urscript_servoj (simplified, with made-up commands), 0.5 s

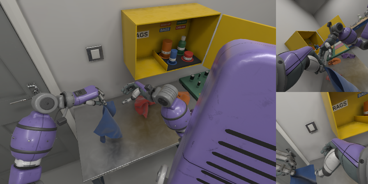R joints 67 12 -18 121 29 -89 76, 558 -15 318, 25 78 -57, 95 -30 0, 59, tips 15 10 124, 21 84 125, 4 84 125, -12 85 122. L joints 86 42 -32 95 106 -70 -34, 535 91 332, 13 -48 -87, -22 84 -50, 0, tips 13 -46 125, 22 -52 126, 4 -45 125, -13 -47 122. Torso joints 429. Base. Camera 89 118 824, 65 -28 -70, -38 -92 2
right: servoj([1.1646, 0.2117, -0.3163, 2.1127, 0.5115, -1.5561, 1.3315])
right: rq_move(97)
right: set_thumb([0.015, 0.010, 0.124])
right: set_index([0.021, 0.084, 0.125])
right: set_middle([0.004, 0.084, 0.125])
right: set_ring([-0.012, 0.085, 0.122])
left: servoj([1.4955, 0.7293, -0.5598, 1.6647, 1.8515, -1.2263, -0.6012])
left: rq_move(255)
left: set_thumb([0.013, -0.046, 0.125])
left: set_index([0.022, -0.052, 0.126])
left: set_middle([0.004, -0.045, 0.125])
left: set_ring([-0.013, -0.047, 0.122])
set_torso([0.429])
set_base([0.000, 0.000, 0.0000])

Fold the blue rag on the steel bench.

right: servoj([1.2810, 0.2517, -0.3117, 1.9035, 0.8283, -1.4970, 0.9981])
right: rq_move(138)
right: set_thumb([0.015, 0.017, 0.124])
right: set_index([0.021, 0.079, 0.125])
right: set_middle([0.004, 0.079, 0.125])
right: set_ring([-0.012, 0.080, 0.122])
left: set_thumb([0.020, -0.086, 0.101])
left: set_index([0.018, -0.025, 0.112])
left: set_middle([0.006, -0.035, 0.118])
left: set_ring([-0.013, -0.048, 0.122])
